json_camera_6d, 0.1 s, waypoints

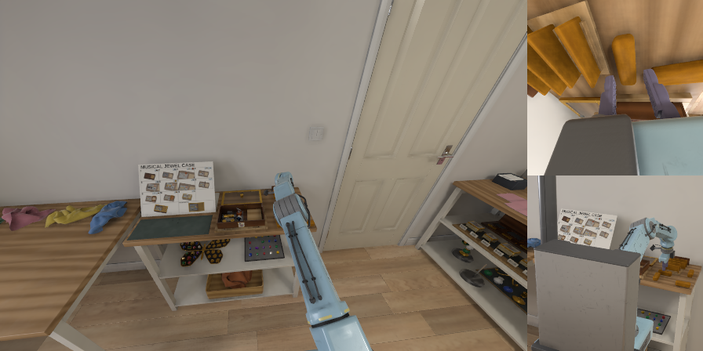R 102 171 1022, -1 75 66, 6 66 -75, 36. Base. Camera 1535, 0 -85 -52
{"arm": {"position": [0.102, 0.171, 1.022], "rotation": [0.998, -0.027, 0.050, 0.055, 0.661, -0.749], "gripper": 0.036}, "base": [0.000, 0.000, 0.000]}

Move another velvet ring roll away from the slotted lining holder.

{"arm": {"position": [0.103, 0.189, 1.041], "rotation": [0.998, -0.027, 0.050, 0.055, 0.661, -0.749], "gripper": 0.036}, "base": [0.000, 0.001, 0.000]}
